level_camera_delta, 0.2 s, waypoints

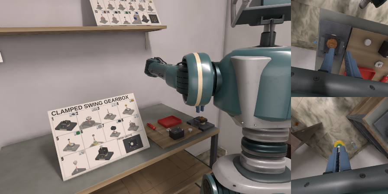R 524 397 987, -1 100 -1, -100 -1 3, 5. L 306 413 985, 0 100 0, -86 0 -51, 26. Base. Camera 530, -2 30 95, 100 6 0

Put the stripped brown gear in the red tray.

R501500500500500500495 L516500512501500500500 B500500500
